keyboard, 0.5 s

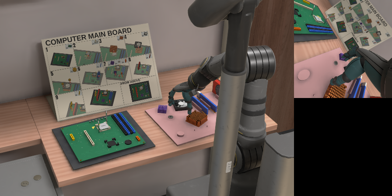R 129 888 1387, -1 100 -1, -72 0 69, 70, tips 13 -2 104, 20 81 106, 5 81 105. Base. Camera 1831, 1 52 85, 100 -1 0

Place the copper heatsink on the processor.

> d40 f18 w8 q2 x1
